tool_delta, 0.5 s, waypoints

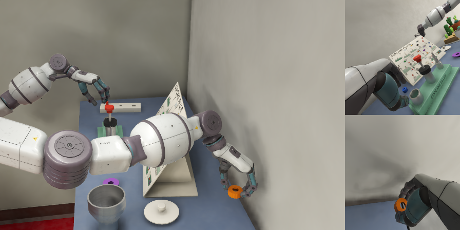R 234 784 1018, 1 100 0, 90 -1 -43, 39, tips 22 27 153, 34 86 154, 9 87 154. L -322 755 1615, 44 89 -14, -85 46 26, 37, tips 21 -29 153, 34 -86 155, 9 -86 155. Base. Camera 914, 1 45 89, 100 -3 0

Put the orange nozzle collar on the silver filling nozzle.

R495429394501500480485t501521495i498490497m500490497 L500500500500500500500t500501500 B500500500
